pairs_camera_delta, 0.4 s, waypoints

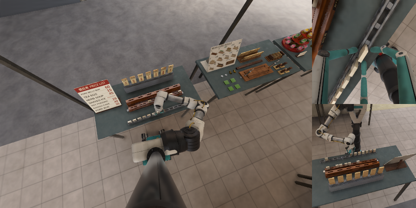R 25 90 1147, 0 36 93, 33 88 -34, 38, tips 0 -26 200, 22 13 200, -22 12 200. Base. Camera 1158, 0 -36 -93

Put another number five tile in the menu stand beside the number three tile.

position x=+0 y=+0 z=+0 grip=-9 thumb thumb_x=+0 thumb_y=+4 thumb_z=+0 index index_x=-4 index_y=-2 index_z=-1 middle middle_x=+4 middle_y=-2 middle_z=+0 | base forward=+0 left=+0 turn_left=+0.0
